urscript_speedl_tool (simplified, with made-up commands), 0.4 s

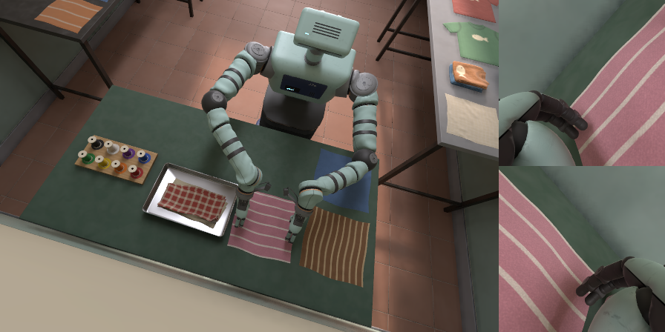R 44 942 217, -1 100 -4, -26 -4 -96, 58, tips 12 4 104, 18 74 106, 3 74 105. L 231 942 167, -1 100 -4, 26 4 96, 57, tips 12 -5 104, 18 -74 105, 4 -75 105. Base. Camera 1754, 7 91 42, 100 -8 0

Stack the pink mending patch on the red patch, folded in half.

right: speedl(in_tool([0.003, -0.002, 0.025, 0.00, 0.00, 0.00]), a=5)
right: rq_move(72)
right: set_thumb([0.000, 0.000, 0.000])
right: set_index([0.000, 0.000, 0.000])
right: set_middle([0.000, 0.000, 0.000])
left: speedl(in_tool([-0.005, 0.002, 0.026, 0.00, 0.00, 0.00]), a=5)
left: rq_move(73)
left: set_thumb([0.000, 0.000, 0.000])
left: set_index([0.000, 0.000, 0.000])
left: set_middle([0.000, 0.000, 0.000])
set_base([0.000, 0.000, 0.000])
